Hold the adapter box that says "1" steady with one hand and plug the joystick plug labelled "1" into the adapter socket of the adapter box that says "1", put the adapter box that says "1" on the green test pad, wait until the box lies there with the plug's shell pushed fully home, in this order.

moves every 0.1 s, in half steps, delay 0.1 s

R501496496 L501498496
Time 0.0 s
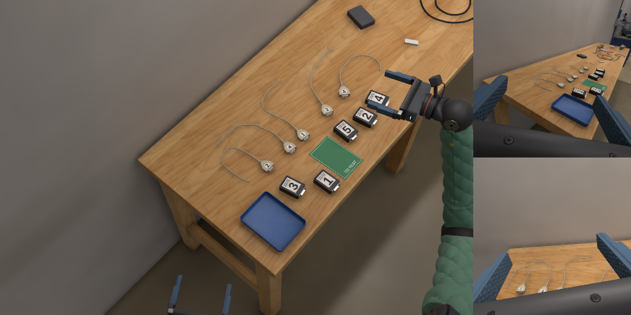C558 R580786476415507552552497585110e655897409 L461802348517507598598511482110e389829189

R499498497503500497500
R494504498506500494500
R489512501511498487500
R485518501518498479500
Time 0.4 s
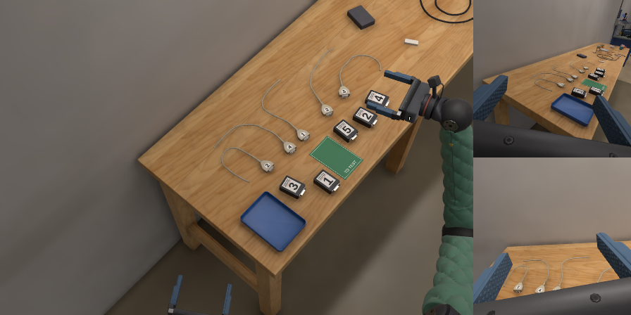C558 R579786476415508552552494585110e656897409 L461802348517507598598511482110e389829189

R482522502522498473500
R480526504524498472497
R477528505525498470500
R480526504525496470486
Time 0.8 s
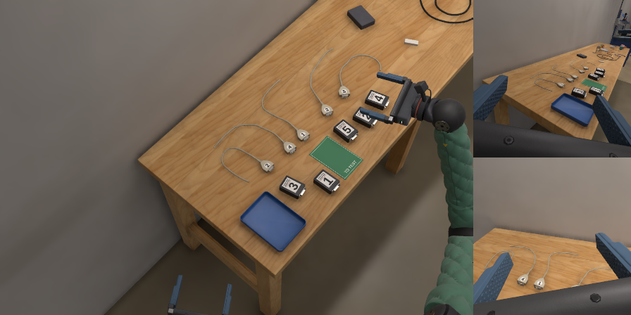C558 R575793477417516553547470583107e660895408 L461802348517507598598511482110e389829189

R480526502523496470500
R480528504523494470482
R480526504523494470500
R480528504523492470484
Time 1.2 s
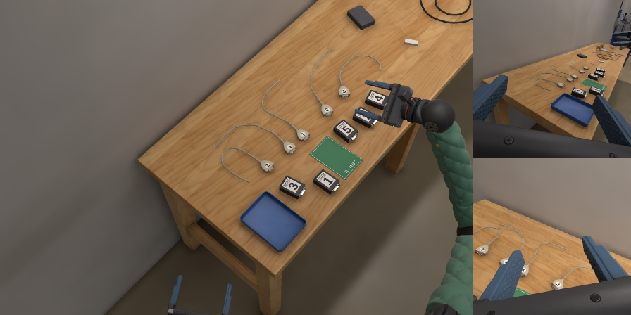C558 R571799479419525553534447577076e666891407 L461802348517507598598511482110e389829189

R478528503523492470500
R480526504523492470493
R480526504523492470500
R480526504522490472500
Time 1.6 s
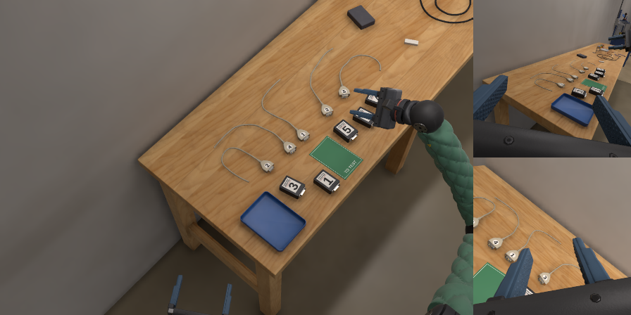C558 R566805480423534554516428568053e671886407 L461802348517507598598511482110e389829189

R480528504520488471500
R480526504520488471500
R480526504520488471500
R480526504521488469500
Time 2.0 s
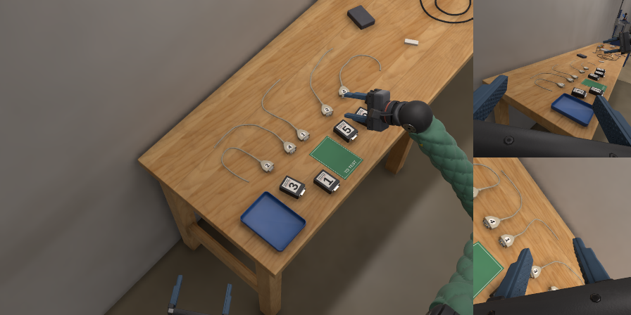C558 R562811482426541554497419558053e676880408 L461802348517507598598511482110e389829189

R480526504521488469500
R480526502520486471500
R482526504518484470500
R482526504518484470500
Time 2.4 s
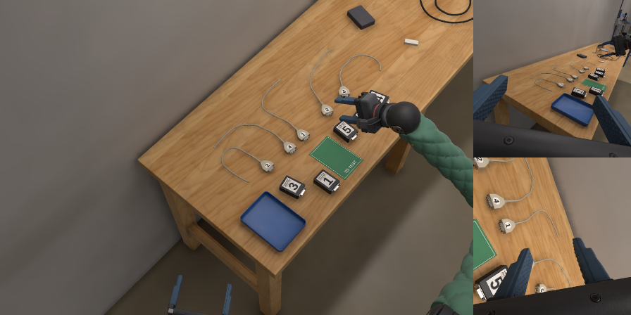C558 R557818483431549553471414542053e681872409 L461802348517507598598511482110e389829189

R480526504518484470500
R480526502517484470500
R480524502517482470500
R480526502518482472500
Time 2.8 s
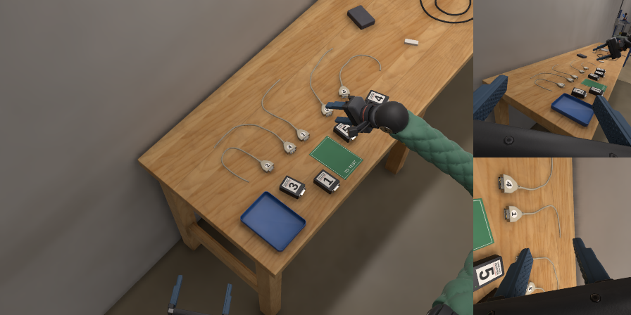C558 R553825485437557552448419526053e684861411 L461802348517507598598511482110e389829189

R480528504516480472500
R482526504514480471500
R482524504516480472500
R480526502516478472500
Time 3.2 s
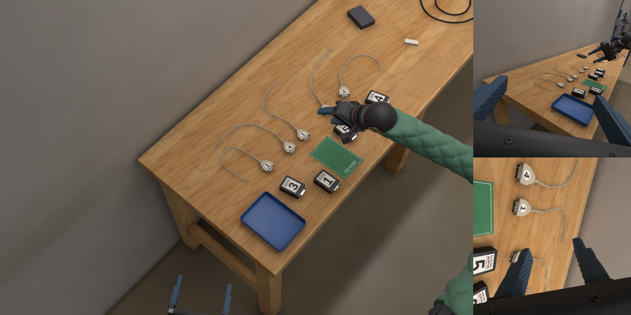C558 R548831486443564551429430508053e686849414 L461802348517507598598511482110e389829189

R480526502514478471500
R482524502513480473500
R485522501511480472500
R485524501511478472500e490308505
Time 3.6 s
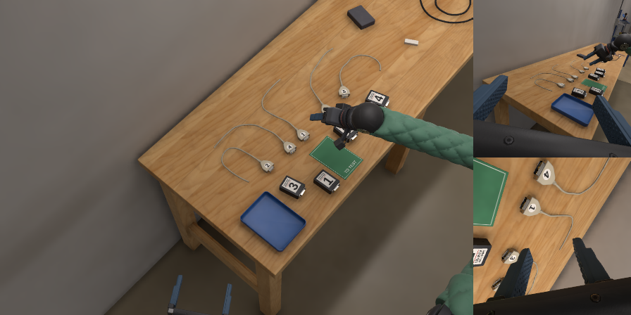C558 R544838488449570549416446490053e688829417 L461802348517507598598511482110e389829189

R485522501511476474500 L499496497
R481526500509474473500
R482524504510474472500
R482526502511476474500
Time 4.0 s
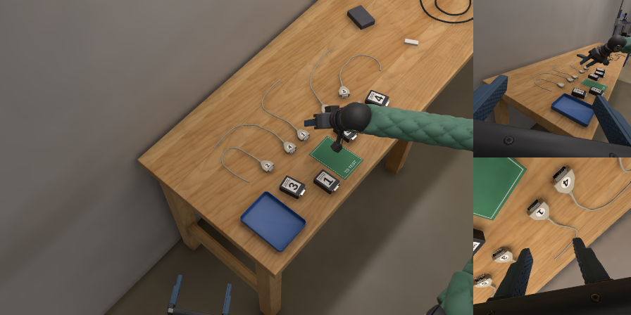C558 R540844489455576547411465471053e684796418 L461802348517507598598511482110e389829189

R482528502511474474500
R485534506509474473500
R487542506507474473500
R491548508506476475500 L501498496
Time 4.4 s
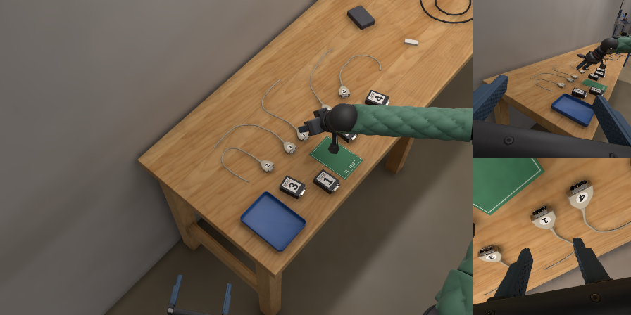C558 R536852490462581544413486452053e674779420 L461802348517507598598511482110e389829189

R494544506506480481500
R497532503505484485500
R499518502503490491500
R500504500501496496500
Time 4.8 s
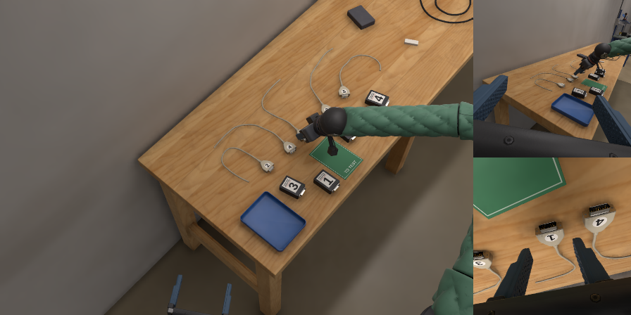C558 R535861492468585543420499440053e664773423 L461802348517507598598511482110e389829189

hold
hold
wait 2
R501492496
hold
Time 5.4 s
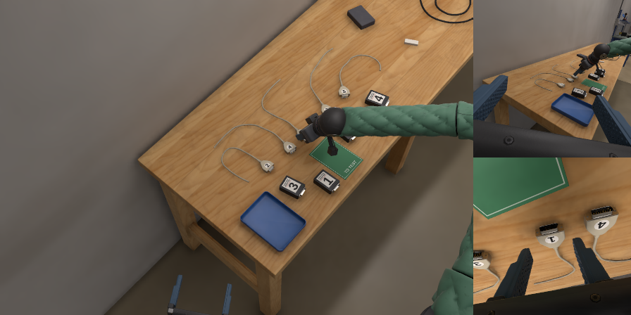C558 R535861492468585542420500440053e663772424 L461802348517507598598511482110e389829189

R501492496
hold
hold
hold
R500500500
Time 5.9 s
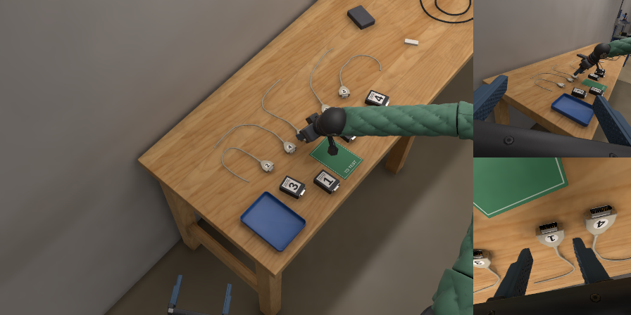C558 R535861492468585542420500440053e664772423 L461802348517507598598511482110e389829189

R497506501
R494514504
R493518508
R492522510
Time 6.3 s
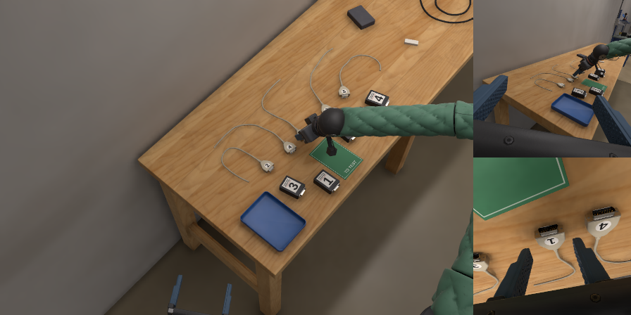C558 R534863493468585542420500440053e662772424 L461802348517507598598511482110e389829189

R493520508
R494516504
R497508503
R497502501
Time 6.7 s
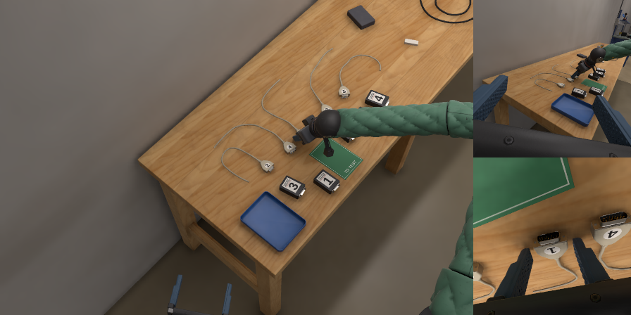C558 R533868495468585542420500440053e658772426 L461802348517507598598511482110e389829189

hold
hold
R501496496500500500460
R501496496500500500460
R501496498500500500460
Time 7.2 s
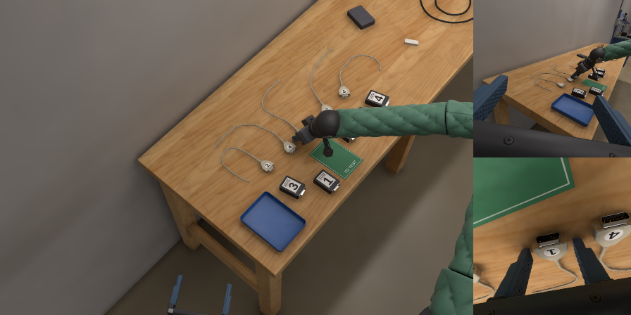C558 R532868496468585542420500440052e657772426 L461802348517507598598511482110e389829189

R501496498500500500460
R501496498500500500490
R501496496500500500490
R501496496500500500490
hold
R501494498
R501486498
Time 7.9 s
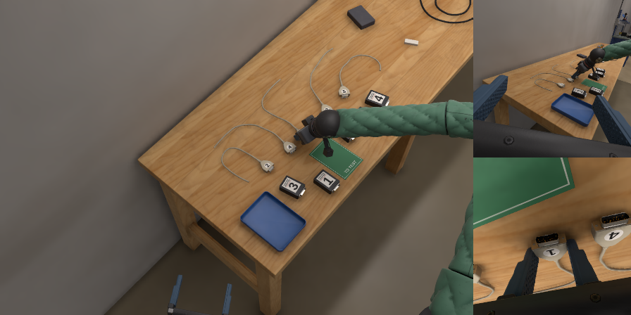C558 R532868496468585542420500440038e657772426 L461802348517507598598511482110e389829189

R501474498500502500500
R499456497
R495444496501504498500
R479448493501510498500e465466503
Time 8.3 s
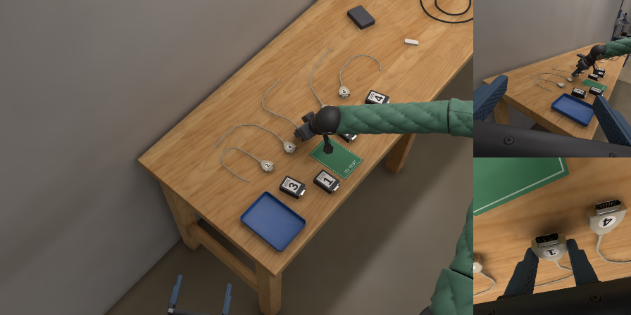C558 R532863496468585542420500440038e658770425 L461802348517507598598511482110e389829189

R458458488500516500500
R434478484500524500500
R414488480500528500500
R405494476500530500500
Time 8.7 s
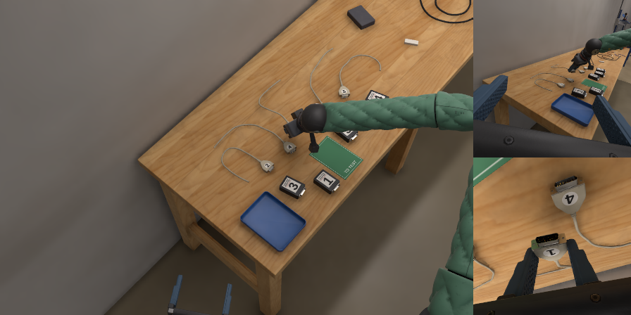C558 R521856494475585546412500452038e648761426 L461802348517507598598511482110e389829189

R406496477500530500500
R418502481502528501500
R436510483502522501500
R463522490502516501500
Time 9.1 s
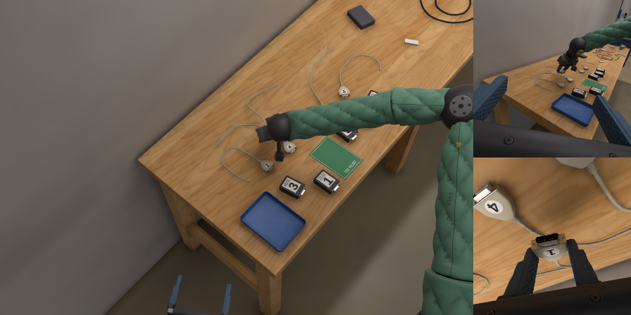C558 R503857490486585551404500472038e621751428 L461802348517507598598511482110e389829190

R485532495502510501500e451518515
R496538499e465524518
R503538499499502502500
R503528499
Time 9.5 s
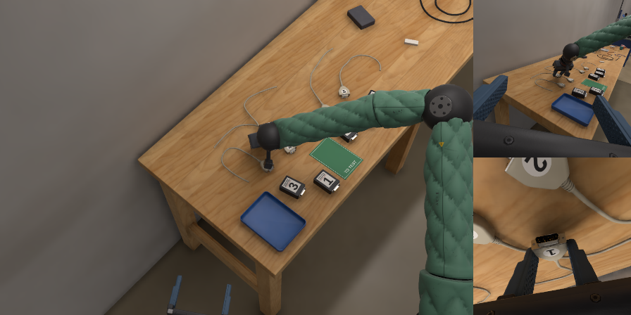C558 R499864489488585552402500478038e611752430 L461802348517507598598511482110e389828189

R503518499500502500500
hold
R501498498500500500515
R501498498500500500500
